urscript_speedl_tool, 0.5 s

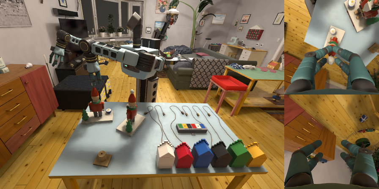R -656 305 959, -39 88 -25, 72 12 -69, 46, tips 19 -31 131, 19 31 131, -19 31 131, -19 -32 131. L -264 330 710, 4 100 9, 49 6 -87, 0, tips 18 8 130, 19 -5 131, -19 -20 131, -19 16 131. Base. Camera 607, 2 49 87, 100 -5 0

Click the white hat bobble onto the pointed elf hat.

speedl(in_tool([0.000, 0.000, 0.000, 0.00, 0.00, 0.00]), a=5) # right
rq_move(149) # right
set_thumb([0.000, 0.000, 0.000]) # right
set_index([0.000, 0.000, 0.000]) # right
set_middle([0.000, 0.000, 0.000]) # right
set_ring([0.000, 0.000, 0.000]) # right
speedl(in_tool([-0.003, 0.002, 0.026, 0.00, 0.00, 0.00]), a=5) # left
rq_move(255) # left
set_thumb([0.000, 0.000, 0.000]) # left
set_index([0.000, 0.000, 0.000]) # left
set_middle([0.000, 0.000, 0.000]) # left
set_ring([0.000, 0.000, 0.000]) # left
set_base([0.000, 0.000, 0.000])
